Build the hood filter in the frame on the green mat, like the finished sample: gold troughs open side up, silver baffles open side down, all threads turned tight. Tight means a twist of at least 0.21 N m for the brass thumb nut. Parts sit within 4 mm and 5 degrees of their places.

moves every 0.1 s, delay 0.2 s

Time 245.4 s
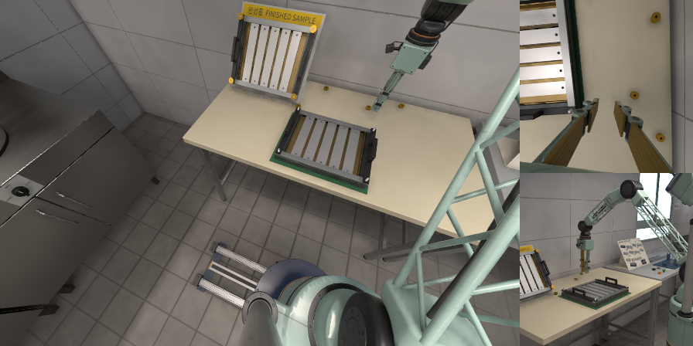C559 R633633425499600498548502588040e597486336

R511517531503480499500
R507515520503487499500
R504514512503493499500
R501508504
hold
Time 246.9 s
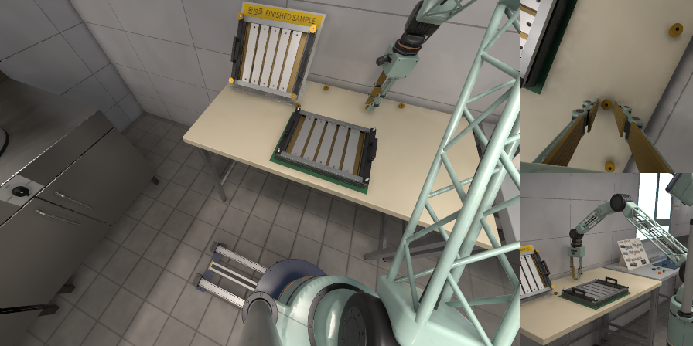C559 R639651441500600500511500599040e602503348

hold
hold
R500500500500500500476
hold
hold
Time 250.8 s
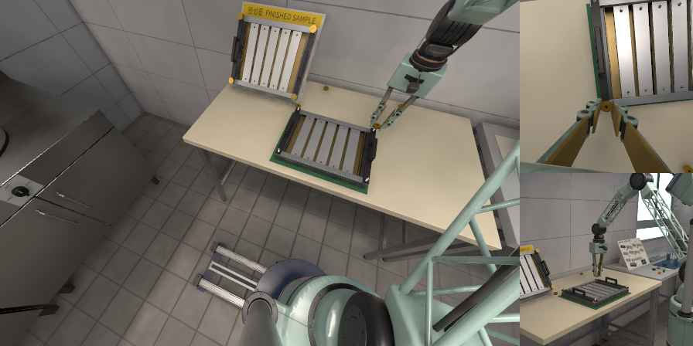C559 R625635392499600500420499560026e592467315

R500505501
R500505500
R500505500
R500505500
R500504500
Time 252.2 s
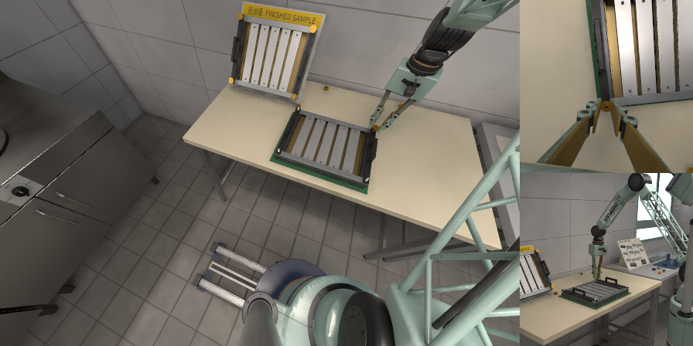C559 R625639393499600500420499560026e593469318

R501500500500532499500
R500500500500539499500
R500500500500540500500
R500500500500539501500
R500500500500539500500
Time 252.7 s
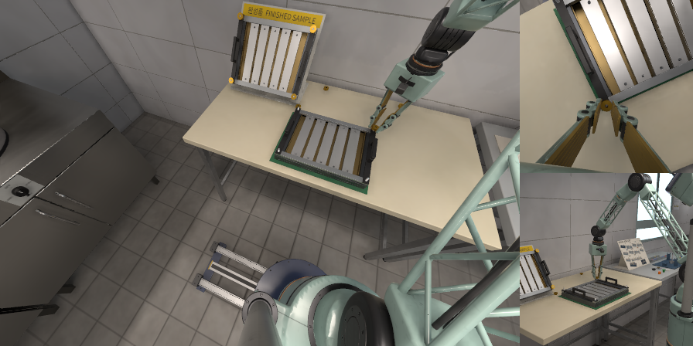C559 R625639393501600500457500590025e593469318

R500500500500540500500
R500499501500540500500
R500499501500540500500
R500499501500540500500
R500499502501540500500
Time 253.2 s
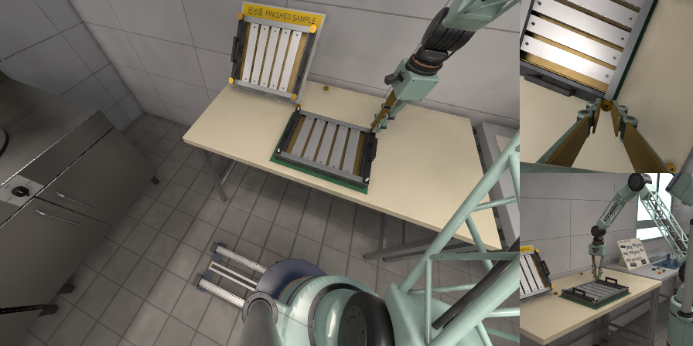C559 R625639393500600500530500595025e593469318

R500499502501540500500
R500499502501539500500
R501499502501539500500
R501499503501540500500
R501499503501540500500
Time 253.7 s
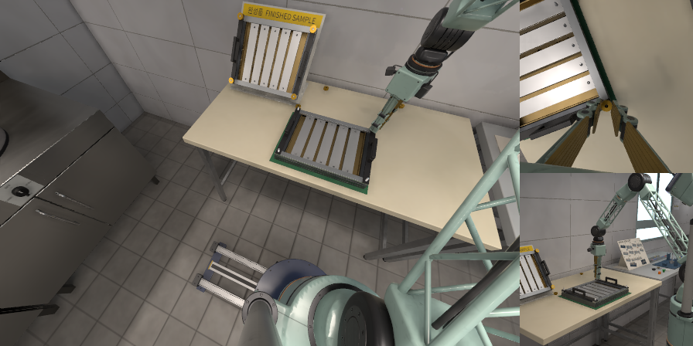C559 R625639392501600500587500548025e593469318

R501499503501540500500
R501499503501540500500
R502499503501540500500
R502499503501540500500
R502499503501540499500
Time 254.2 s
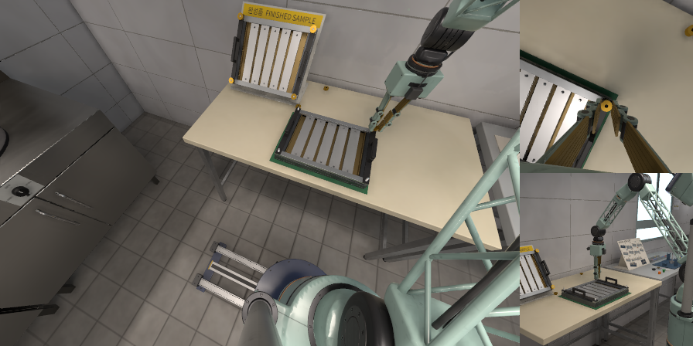C559 R625639392500600499597500475025e593469318

R502499503501540499500
R503499502501540499500
R503499502501540499500
R503499502501540499500
R503499502500540499500
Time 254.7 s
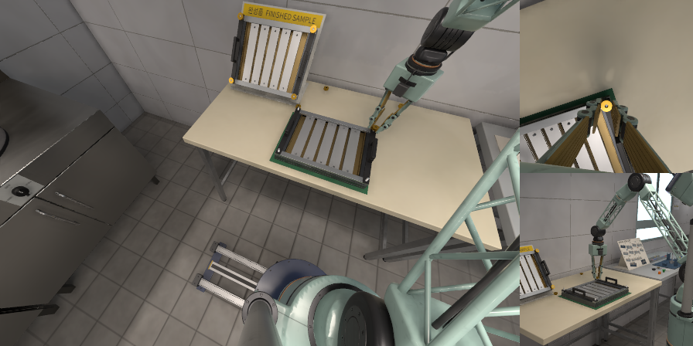C559 R624639393499600499553500415025e593469318

R503499502500540499500
R503499501500540499500
R503499501501540499500
R503499500500539499500
R503499500500539499500
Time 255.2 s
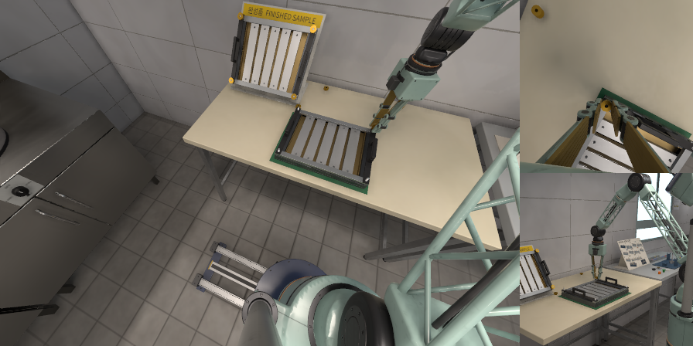C559 R624639393499600499479499402025e593469318

R503499500500540499500
R503499500500540499500
R503499499500540499500
R503499499500540499500
R502499499499540499500
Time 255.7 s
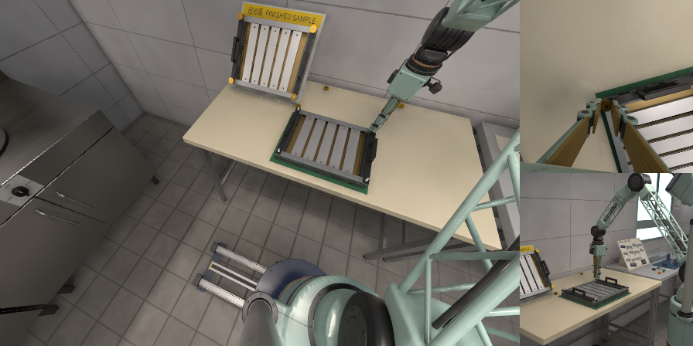C559 R625639393499600500418499443025e593469318

R502499499499540499500
R502499499500534500500
R502499499500519500500
R501499499500506499500
hold
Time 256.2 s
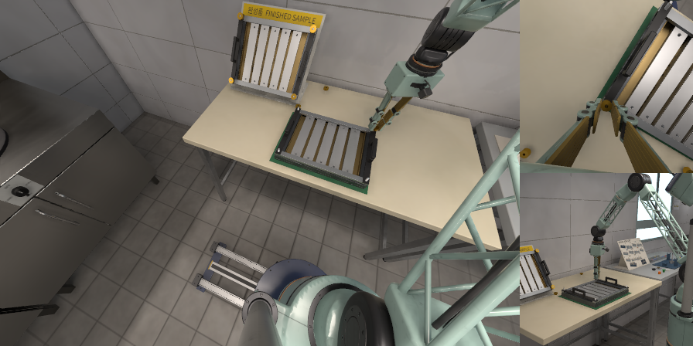C559 R625639393499600501400499508025e593469318

hold
R500500500
hold
R500500500500500500500
hold
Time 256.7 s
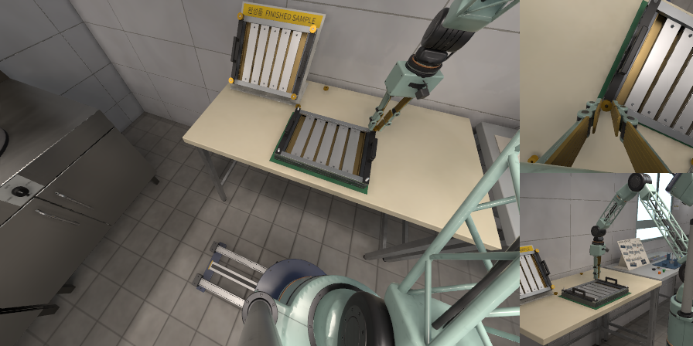C559 R625639393500600501401499511025e593469318

R500500500500500500510
R500500500500500500509
hold
hold
R500500500500497500500
R501499500499483500500
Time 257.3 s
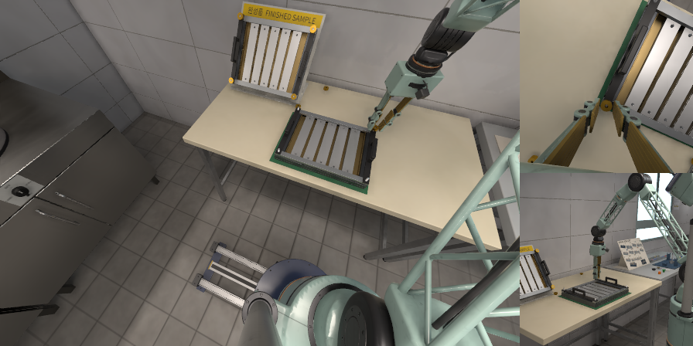C559 R625639393500600501401500511035e593469318

R501499499499468500500
R501500499500461500500
R500500499500460500500
R500500500500460500500
R500500501500460500500
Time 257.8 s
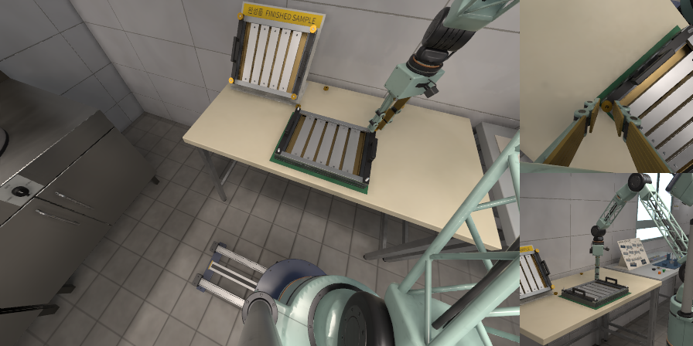C559 R625639393499600500410500457035e593469318

R500500500500459500500
R500500500500459500500
R500500500500459500500
R500500500500459500500
R500500500500459500500
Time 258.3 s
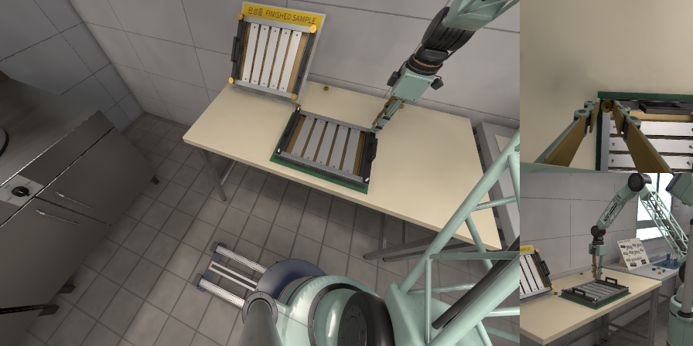C559 R625639393500600500466500406035e593469318

R500500500500459500500
R500500500500459500500
R500500500500459500500
R500500500500459500500
R500500500500459500500
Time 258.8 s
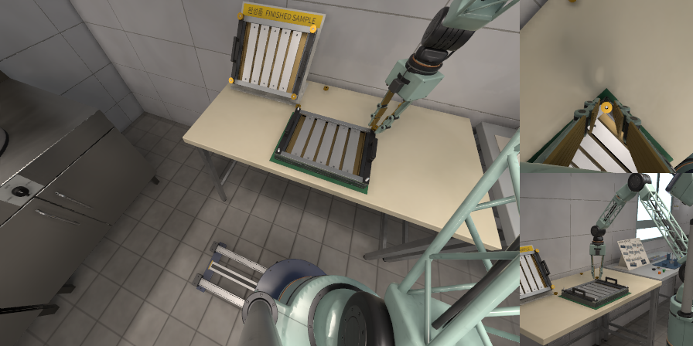C559 R625639393500600500542500409035e593469318

R500500500500460500500
R500500500500461500500
R500500500500461500500
R500500500500460500500
R500500500500460500500
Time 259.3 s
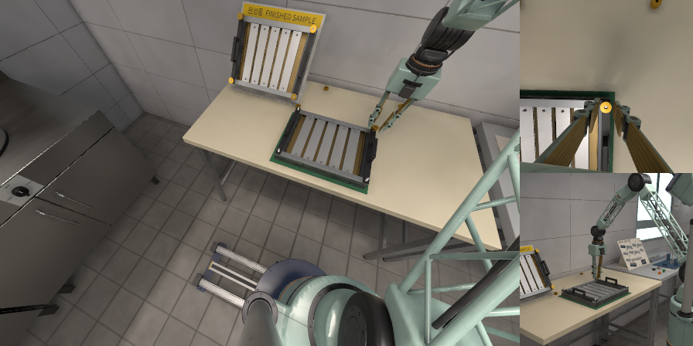C559 R625639393500600500593500464035e593469318

R500500500500461500500
R500500500500461500500
R500500500500460500500
R500500500500460500500
R500500500500461500500
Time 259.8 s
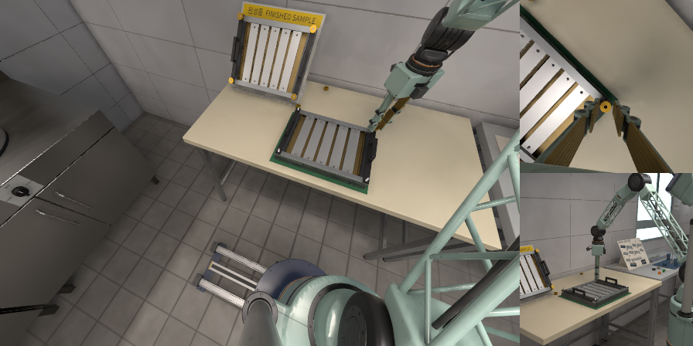C559 R625639393500600500592500538035e593469318

R500500500500461500500
R500500500500460500500
R500500500500460500500
R500500500500461500500
R500500500500461500500
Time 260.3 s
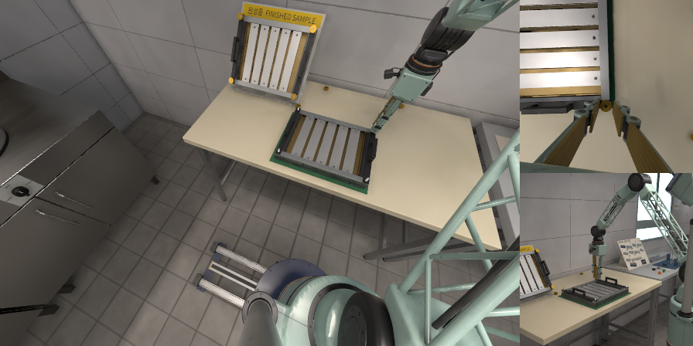C559 R625639393500600500541500591035e593469318

R500500500500461500500
R500500500500460500500
R500500500500460500500
R500500500500461500500
R500500500500464500500
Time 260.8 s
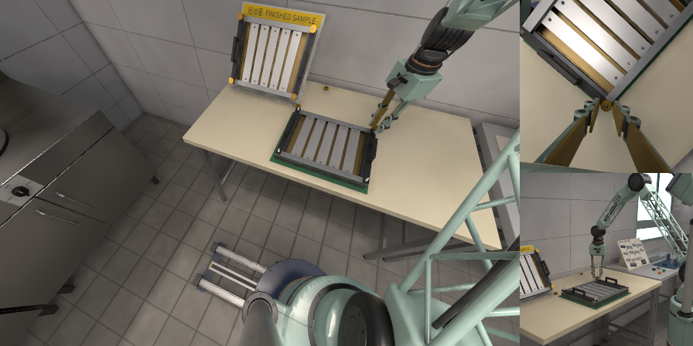C559 R625639393500600500468500595035e593469318

R500500500500477500500
hold
hold
R500500500500500501482
hold
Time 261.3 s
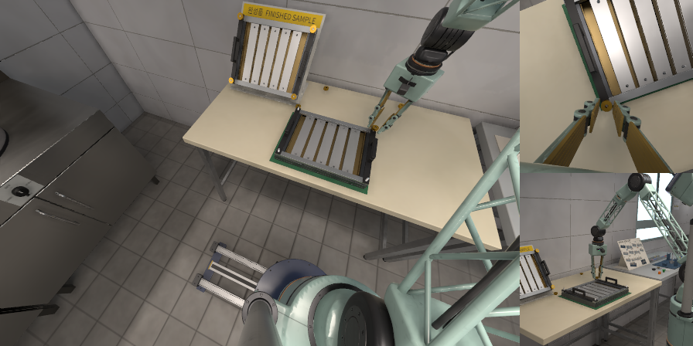C559 R625639393500600500437500578035e593469318

hold
hold
hold
hold
R500500500500503499500
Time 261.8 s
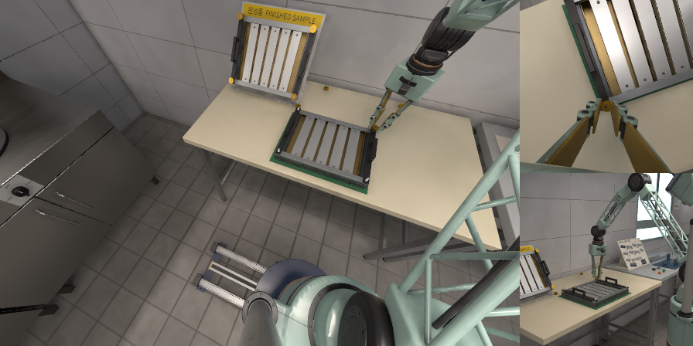C559 R625639393499600500437500577025e593469318

R500500500500517499500
R500500500500532500500
R500500500500539500500
R500500500500540500500
R500500501500539500500
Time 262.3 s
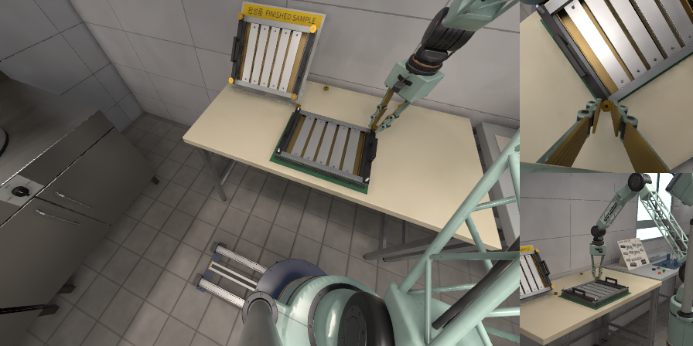C559 R625639393500600500472500596025e593469318

R500500501500539500500
R500499501501540500500
R500499501501540500500
R500499501500540500500
R500499502500540500500
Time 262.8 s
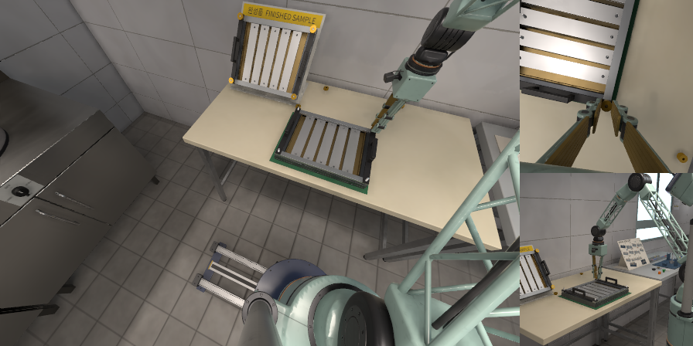C559 R625639393500600500545500589025e593469318

R500499502501539500500
R500499502501539500500
R501499502501540500500
R501499502501540500500
R501499502501539500500
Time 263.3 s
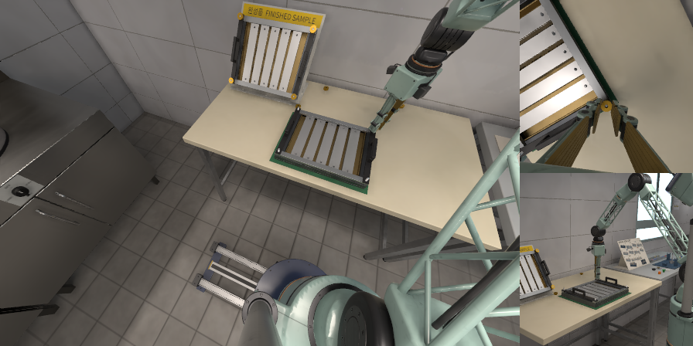C559 R625639392500600499594500534025e593469318

R501499502501539500500
R501499502501540500500
R501499502500540500500
R501499502500540499500
R502499502501540499500
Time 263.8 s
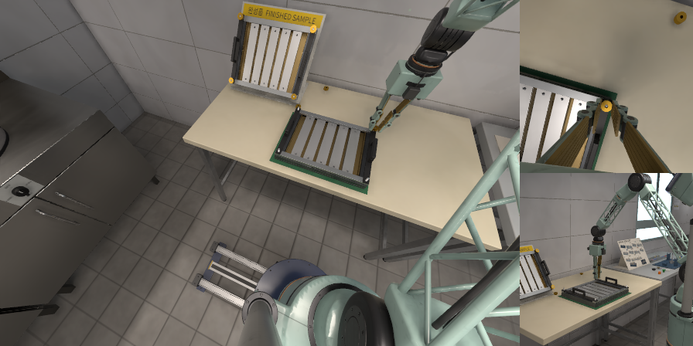C559 R625639393500600499592500460025e593469318

R502499502501540499500
R502499502501540500500
R502499502501541499500
R502499502500541499500
R502499501500541499500
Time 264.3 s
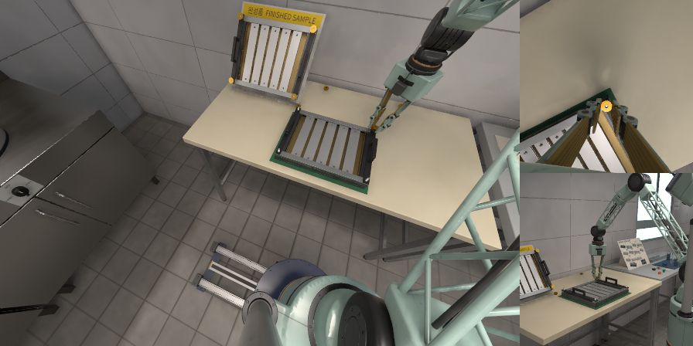C559 R624639393500600499538500408025e593469318

R502499501501541500500
R502499501501541499500
R502499501500541499500
R502499501500542499500
R502499500500541500500
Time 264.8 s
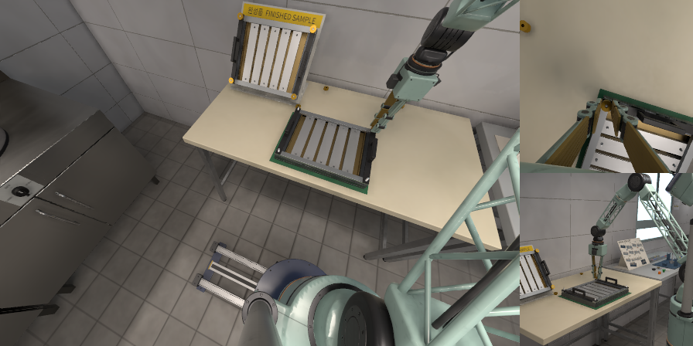C559 R625639393500600499462499408025e593469318

R502499500500541500500
R502499500500540499500
R502499500500540499500
R502499500500540500500
R502499500500540500500
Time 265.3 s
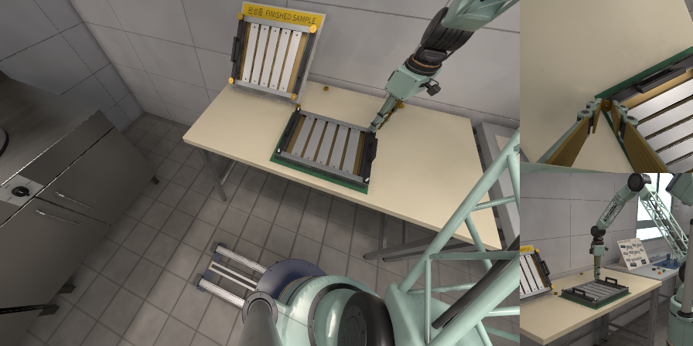C559 R625639393500600500408499461025e593469318

R501499500500537499500
R501499500500523500500
hold
hold
R500500500500500500500
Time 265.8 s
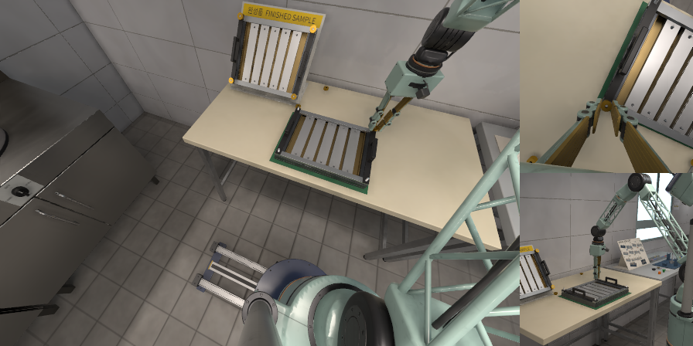C559 R625639393499600500401499511025e593469318

hold
hold
hold
R500500500500500500510
R500500500500500500509
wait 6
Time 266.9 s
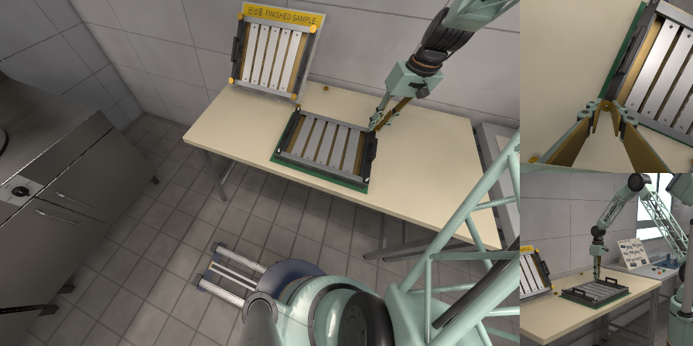C559 R625639393499600500401499511032e593469318

R500500500500499500500
R500500500500493500500
R501501500500485499500
R501501499500475499500
R500500500500466500500
